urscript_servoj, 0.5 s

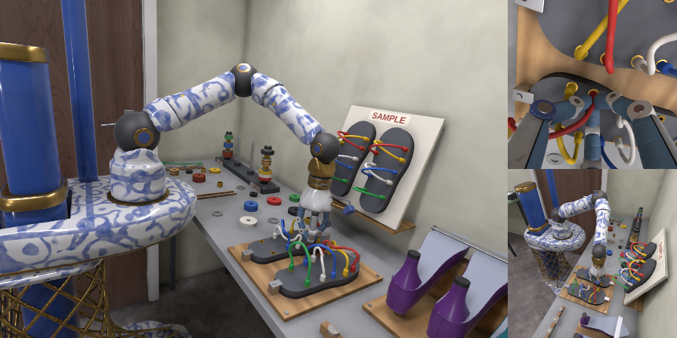R joints -7 59 -62 100 60 61 115, 456 -274 61, 0 -1 -100, -98 21 0, 3, tips 0 -9 146, 9 6 146, -7 4 145. Torso joints 536. Base. Camera -50 -770 451, 50 82 -29, 86 -50 9
servoj([-0.1270, 1.0364, -1.0850, 1.7457, 1.0542, 1.0560, 2.0110])
rq_move(249)
set_thumb([0.000, -0.009, 0.146])
set_index([0.009, 0.006, 0.146])
set_middle([-0.007, 0.004, 0.145])
set_torso([0.536])
set_base([0.000, 0.000, 0.0000])

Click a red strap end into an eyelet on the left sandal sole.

servoj([-0.1050, 1.0665, -1.0497, 1.7427, 1.0825, 1.0257, 1.9947])
rq_move(255)
set_thumb([0.000, -0.004, 0.144])
set_index([0.002, 0.001, 0.142])
set_middle([-0.003, 0.002, 0.143])
set_base([0.000, 0.000, 0.0001])
